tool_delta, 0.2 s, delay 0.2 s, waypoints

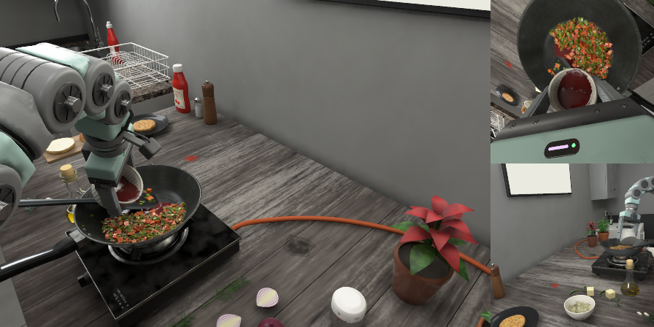R -261 408 533, -16 93 33, -9 32 -94, 89. Base. Camera 608, -1 55 84, 100 2 0

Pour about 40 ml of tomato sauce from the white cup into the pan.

R496497494483541489486 B500500500
